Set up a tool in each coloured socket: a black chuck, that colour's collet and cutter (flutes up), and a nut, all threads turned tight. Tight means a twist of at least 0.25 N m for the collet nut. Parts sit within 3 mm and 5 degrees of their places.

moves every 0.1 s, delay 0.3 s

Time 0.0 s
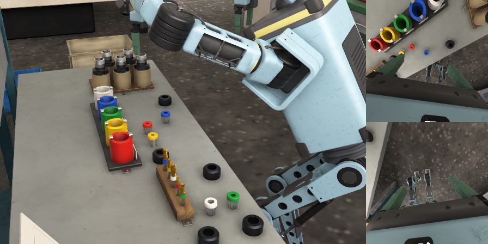C529 R558623652501600500547500588110e600582716 L470620586500600499547501588110e492580513

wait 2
R500501500 L500501500
Re500497501 Le500497499
Re501494501 Le500494499
Re501493501 Le500492499
Re501493501 L500503500e500492499
R499501500e501491501 Le500490499
Re501490501 Le500489499
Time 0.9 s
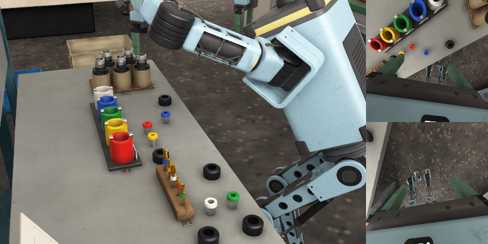C529 R558623652501600500547500588110e601580716 L470620586500600499547501588110e492578513

R500501500e502489501 Le501487499
Re502489501 Le501487499
Re502488500 L500501500e501487499
Re502487500 Le501486500
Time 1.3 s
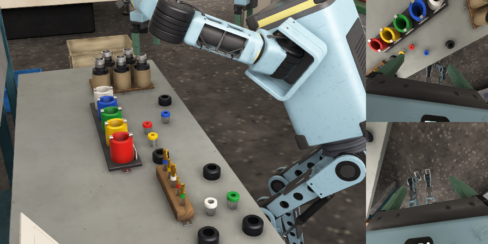C529 R558623652501600500547500588110e601576716 L470620586500600499547501588110e493573512

Re503486499 Le502485501
Re503487498 Le502486501
R500501500e503488498 L500502500e502487501
Re504485497 Le504484502
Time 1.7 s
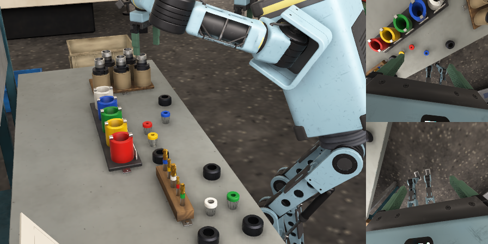C529 R558623652501600500547500588110e602570716 L470620586500600499547501588110e493567512

Re505483496 L500500500e505482503
R500500500e505485495 Le506484503
Re506484494 Le507484504
Re507484494 L500498500e508485504
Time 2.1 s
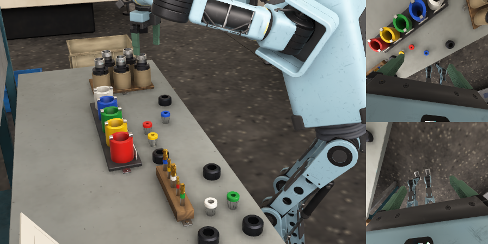C529 R558623652501600500547500588110e604563715 L470620586500600499547501588110e495560513

R500500501e505489495 Le506490504
Re504492496 L500500500e505493503
R500499500 Le504495502
R500497499
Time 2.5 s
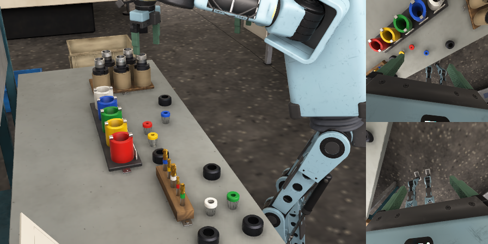C529 R558623652501600500547500588110e606557712 L470620586500600499547501588110e498554514

hold
hold
R499498501
hold
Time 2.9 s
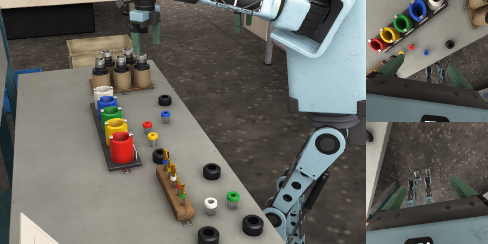C529 R558623652501600499547500588110e607556711 L471620586500600499547501588110e499553515

hold
hold
B503498506
B509495516
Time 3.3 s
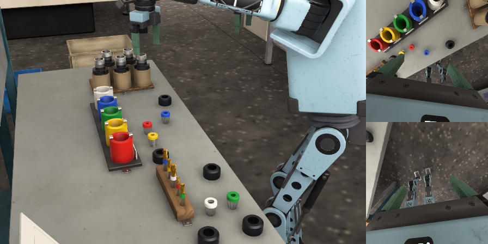C529 R558623652501600499547500588110e607556711 L470620586500600499547501588110e499553515

B517491527
B524488538
B530485548
B535483557
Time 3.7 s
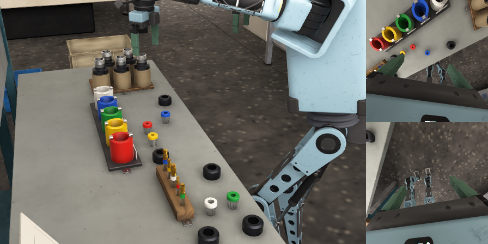C529 R553623653501600500543500590110e599556714 L469619583500600499544501590110e500553513

B539481564
B543479570
B546478574
R499500500 B548478577
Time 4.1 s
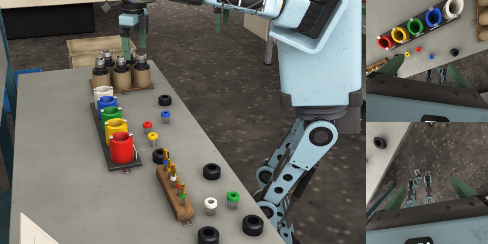C529 R532623655501600500528500596110e567556723 L460620572500600499528501596110e502553508

B548478579
B548478578
B546478575
B544479571
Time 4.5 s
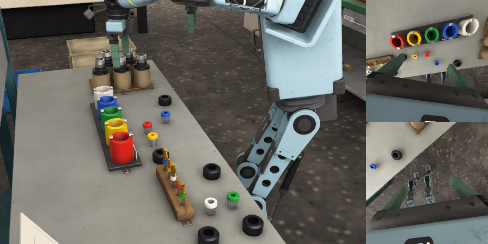C529 R501623652501600500505500600110e520556726 L450620555500600499505501600110e507553503

B540481566
B536483559
B531485551
B525487541
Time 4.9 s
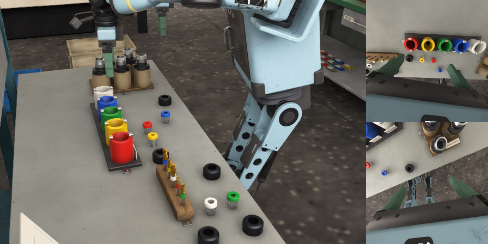C529 R475623643501600500483500599110e477556720 L446620537500600499484501599110e512553498

B518490530
B511494519
B505498509
hold
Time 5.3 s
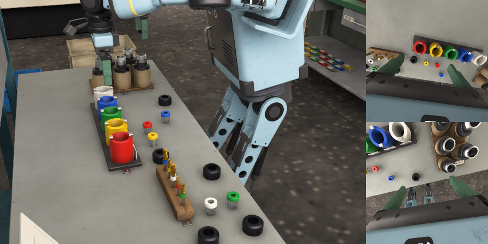C529 R460623635501600500470500596110e453556711 L445620526500600499471501596110e516553496

hold
hold
hold
hold
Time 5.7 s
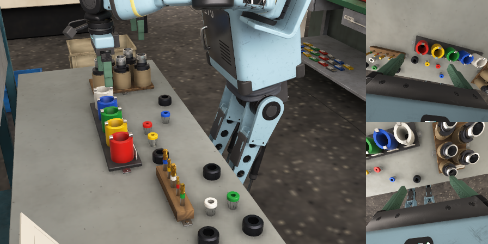C529 R459623633501600500469500595110e450556710 L446620524500600499469501595110e517553496

hold
hold
hold
R497502501500501500500 L505503495500499500500
R494504502500503501460 L512507489501498500460
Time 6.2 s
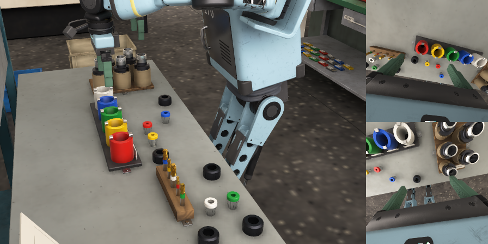C529 R459623633501600500469500595110e450556710 L446620524500600499469501595110e517553496

R490506503500506501460 L523513480501496500460
R487508505500508500460 L532518472500495500460
R483511507500510500473 L537521467500494500466
R479513508500512500500 L538522466500494500500
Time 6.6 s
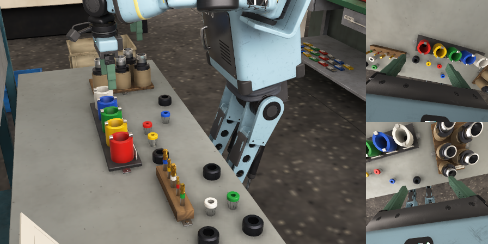C529 R456625634500600500473500596091e450557711 L451623520500600500466500594088e522554491

R477513508499513500500 L538522465500493500500e542511482
R477514508499513500500 L539522465500493500500e542511485
R477514509500513501500 L539522466500494500500e543513487
R477514508500513500500 L539523466500494500500
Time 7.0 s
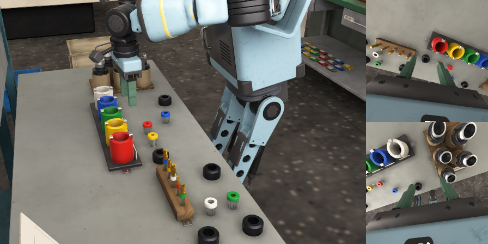C529 R448630637501600500490500600064e451560714 L467632505500600500458500591054e540560482

R477513508500513500500 L538522465500494500500
R476514509500513500500 L538522465500493500500
R477514509500513500500 L538522465499493500500
R478514508500513500500 L538522465499493499500
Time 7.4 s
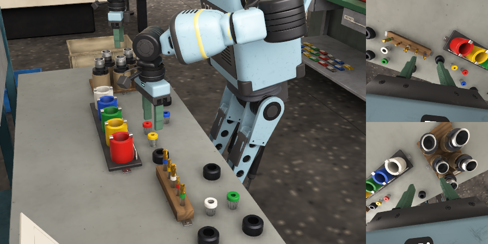C529 R438636641500600500510500600064e451564716 L484642490500600500449500586054e558567477

R478513507500512501500e499503498 L538523466500494499500
R479513507500512501500 L538525466500494500500
R481511507500510500500 L535527468500494500500
R485510506500508500500 L532528471500494500500
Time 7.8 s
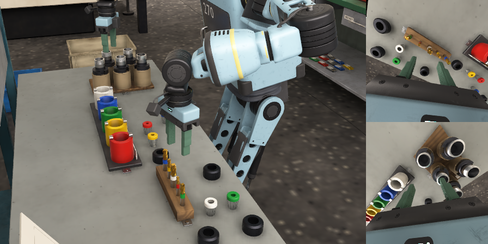C529 R428642645500600500529500596064e451567716 L500652474500600500441500581054e575573478

R488506504500507500500 L524526477499495500500
R492505503500505500500 L517524484499496500500
R494504502500503500500 L510519492500497500500
R495503502500503500500 L504512497500498500500
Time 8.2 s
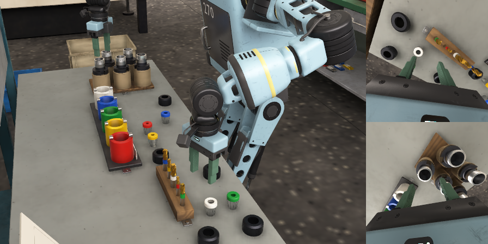C529 R421646647500600500542500591064e450569716 L514663462500600500434500575054e583577479

R497501501 L501506499
L500502500
hold
hold
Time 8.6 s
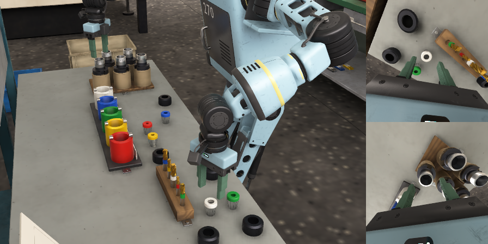C529 R419648648500600500545500589064e450570715 L517669460500600500432500573054e583577479

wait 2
R499502500500502500500 L500504500
R499504500500505501500 L499508500
R499508500500509500500 L499514500
R499511499500511500500 L499517500
R499516499500509500500 L500515501
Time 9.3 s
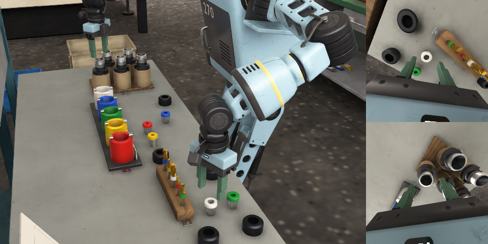C529 R419648648500600500547500588064e450570715 L517670460500600500432500573054e581577479

R499519500500506500500 L500509501500500500468
R499518500 L501505500
R500514500
R500507500
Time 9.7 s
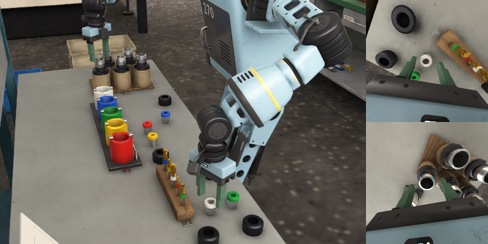C529 R418654648500600500559500581064e449573714 L516677460500600500432500573054e578578478

hold
R500500500
R500500500500500500468
hold
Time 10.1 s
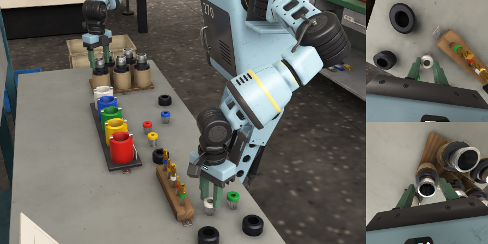C529 R418659648500600500560500580064e449575713 L517677460500600500432500573031e578578478

hold
R500500500
hold
hold
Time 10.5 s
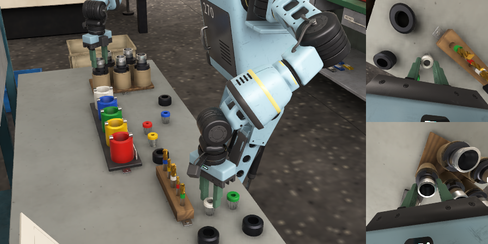C529 R418659648500600500560500580040e449575713 L517677460500600500432500573031e578578478

R500493500
R500484500
R499468499
R500454499
R501454497500497501500
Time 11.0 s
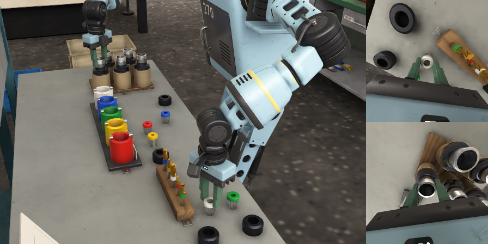C529 R418657648500600500560500580040e449574714 L516677460500600500432500573031e578578478

R502463495500492501500
R503476490500487500500
R504486485500484500500
R505492481500483500500e494495486
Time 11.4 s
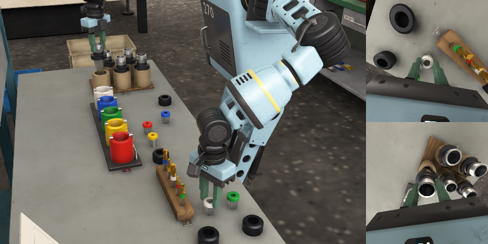C529 R418640647500600500555500583040e450567716 L517677460500600500432500573031e578578478

R505494480500482500500e494495484
R505494480500482500500e495497484
R505494480500481500500e495498484
R505497481500481500500e495499484
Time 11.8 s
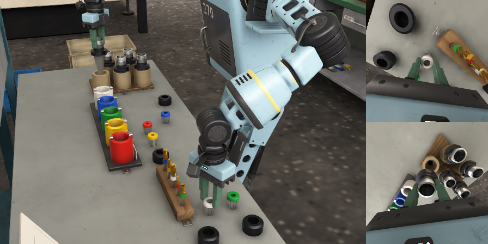C529 R420637640500600500533500594040e448565710 L516677460500600500432500573031e578578478

R505498481500482500500e495499484
R505496480500482501500e495498484
R505496480500482500500e495499484
R505497481500482500500e496500484
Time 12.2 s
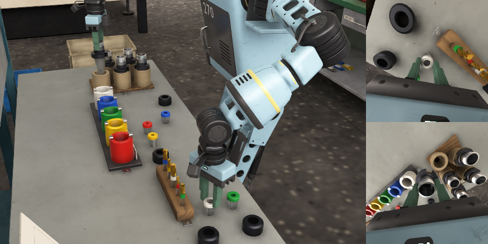C529 R422636631500600500505500600040e446565703 L516677460500600500432500573031e578577478

R505496481500482500500e497499484
R506497481500482500500e497499483
R505498481500482500500e497500483
R505497480500482500500e498500482
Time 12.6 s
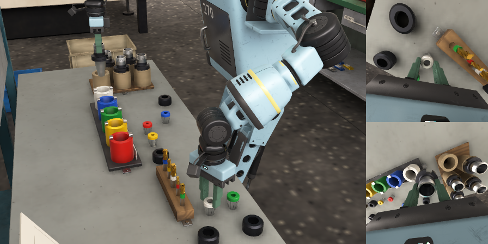C529 R424635623500600500478500597040e444565696 L516677460500600500432500573031e578578478

R505498481500482500500e498500482
R505498482500482500500e498500483
R505498484500484500500e498501485
R504496486500487501500e499500488
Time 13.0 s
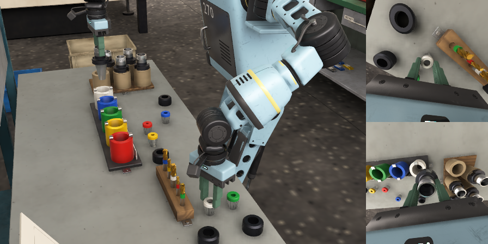C529 R426636614500600500452500588040e443566689 L516677460500600500432500573031e578578478

R503497490500491501500e500500490
R502498493500493500500e500499493
R501497494500495500500e500499494
R501497497500497500500e500499497
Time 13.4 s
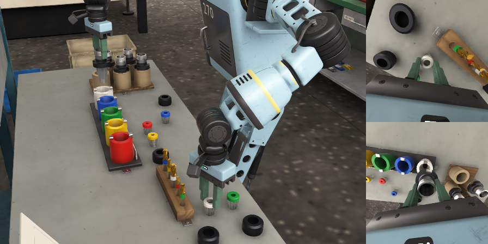C529 R428636608500600500435500576040e443566683 L516677460500600500432500573031e578578478

Re500498500
hold
hold
hold
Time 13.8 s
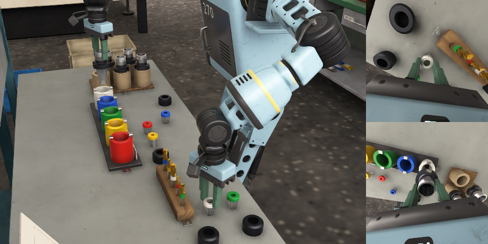C529 R428636606500600500431500573040e443566682 L516677460500600500432500573031e578578478

R499503500
R499509500
R499514500
R499517500
R500525500
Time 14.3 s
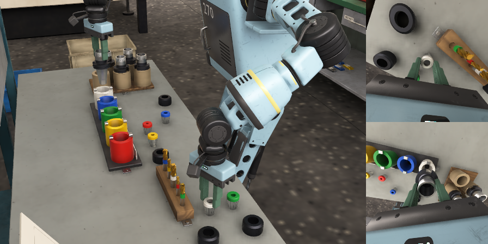C529 R428638607500600500431500573040e442568681 L516677460500600500432500573031e578578478

R500530500
R500529500
R500523500
R500515500
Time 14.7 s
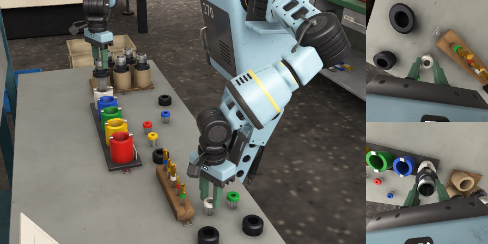C529 R428648607500600500431500573040e442574680 L516677460500600500432500573031e578578478

R501508500
R500502500
R501499500
hold
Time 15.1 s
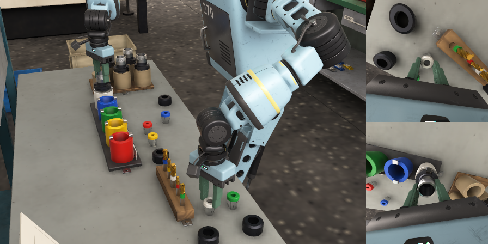C529 R427658606500600500431500573040e442579679 L516677460500600500432500573031e578578478

hold
R500501501500500500523 L499492501
L498485505500501500500
L492481519500502500500
R501500500 L486480533500503500500
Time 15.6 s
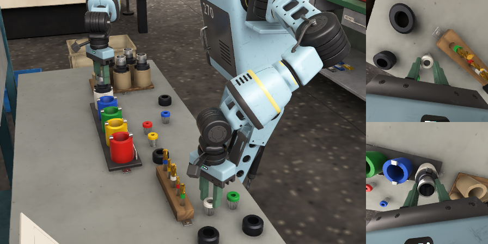C529 R428659606500600500431500573040e442579679 L517677460500600500432500573031e578578478

R500497500e500495499 L481480543500503500500
R500493500e500492500 L479483548500504500500
R500486500 L478486550500504500500
R500482501 L478488551501504500500
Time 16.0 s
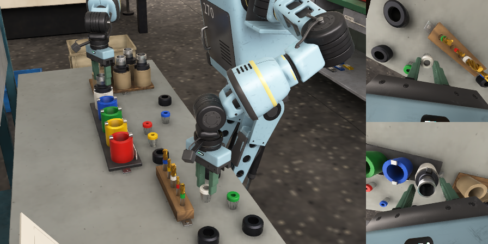C529 R428659606500600500431500573063e442579679 L512669470500600500434500576031e580577478

R499481505500501500500 L478488551501504500500
R499484511500502500500 L478488551500504500500
R498488520500503500500 L477488550500504500500
R498491527500503500500 L476488550500504500500
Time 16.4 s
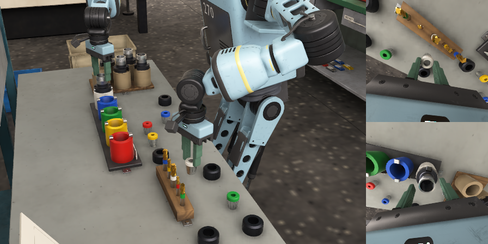C529 R428653607500600500432500573063e442574681 L503663492500600500439500579031e570575477

R497495532500504500500 L476488550501504500500
R497497535500504500500 L475488549501504500500
R497498536500504500500 L474488548500504500500e449492512
R497499536500504500500 L473488548500504500500e448491516
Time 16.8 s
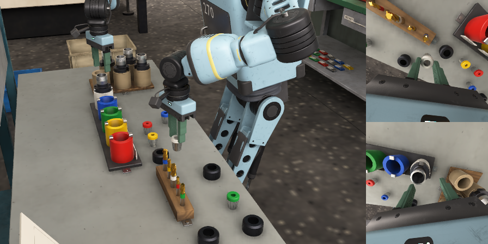C529 R427648616500600500435500576063e443572691 L493658514500600499444501583031e552574478

R496500536500504500500 L471488547500504500500e449493520
R497501536500504499500 L471488547501504500500e451495523
R497500535500504500500 L470488546500504501500e453494526
R497500536500504500500 L469488545500504501500e455495530
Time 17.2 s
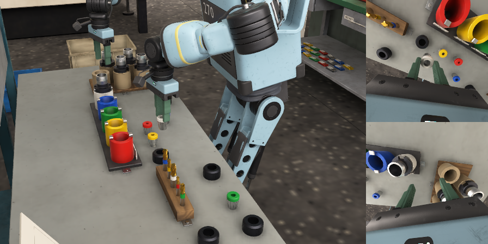C529 R425647632499600500440500580063e446571706 L482653535500600499449501586031e530571485

R496500536500504500500 L468488545500504500500e458496533
R497500536501504500500 L467488544501504500500e461496535
R497501533501504500500 L467488543501504500500
R497501530500504500500 L466488543500504500500
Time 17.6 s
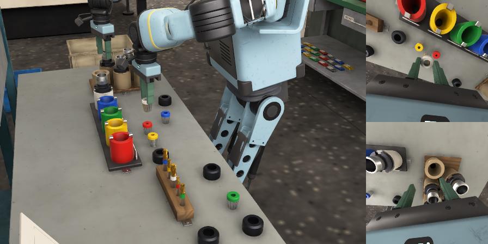C529 R424647647500600499445500583063e452571719 L468648555500600499454500589031e510569498

R497500527500503500500 L465488543500504501500
R498500523500503500500 L465489542500504501500
R499500517 L464489541500504501500
R499500512500501500500e506497507 L464489542500504500500
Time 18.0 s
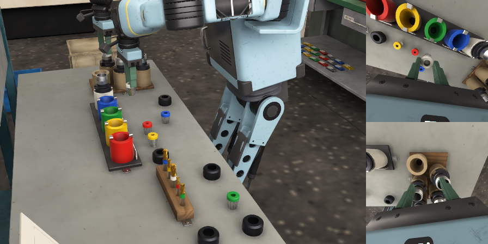C529 R422648661500600500450500587063e458572729 L454643574501600500460501591031e495568515

R499500509500501500500 L465491541500503500500
R499500506 L467493539500503501500
R500501504 L473498532500503501500
L478500525500503501500
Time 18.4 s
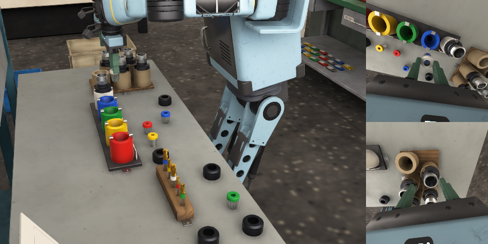C529 R422648668500600500452500588063e461571733 L439639593501600500465501594031e485569536

L486504515
R500499499 L493506508
L497505502
hold
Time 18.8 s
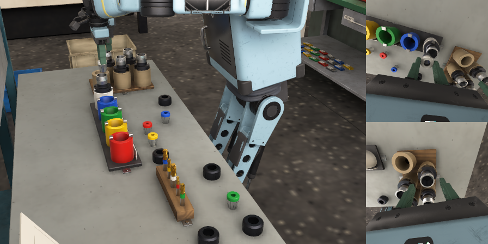C529 R422648670500600500452500588063e461571733 L428638606500600500469501595031e482572553

hold
L500499500
hold
hold
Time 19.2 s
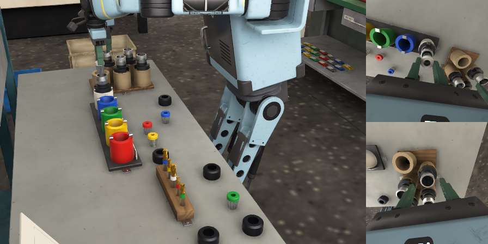C529 R422648670500600500452500588063e461571733 L427640607500600500469500595031e482573554

hold
R501505501 L501505501
R501511501 L501511502
R500519502 L501518502
R500523501 L500521501
R500519500 L500519500
R500512500 L500513499
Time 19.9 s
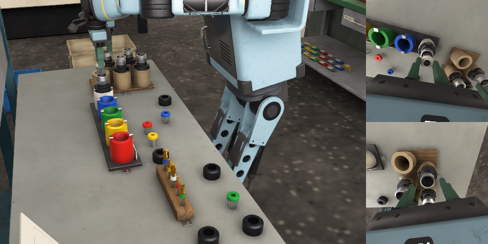C529 R422651670500600500452500588063e461573733 L427643608500600500469500595031e482575555

R500506500 L500507500
hold
hold
R500500500500500500468 L500501500501500500523
